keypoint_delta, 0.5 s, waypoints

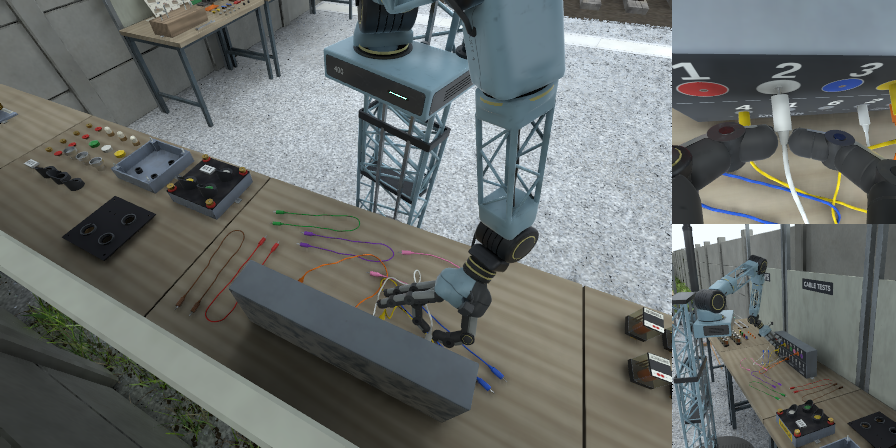R 193 705 236, -45 79 -42, -81 -17 56, 8, tips 0 -17 158, 30 124 157, 0 14 160, -30 125 157. Camera 855, -2 78 62, 100 3 0

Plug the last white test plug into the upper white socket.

R500502501493499504506501496t500520488i500493506m500471481r500492507
